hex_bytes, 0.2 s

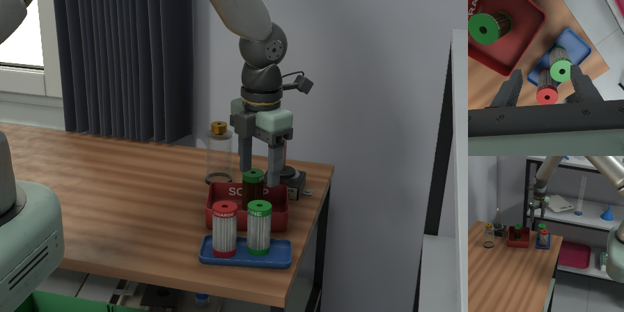R 51 495 1081, 0 100 1, 61 0 -79, 64. Base. Camera 1336, 1 40 92, 100 -2 0

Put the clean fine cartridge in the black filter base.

7678DE85C8068078386A7800800800
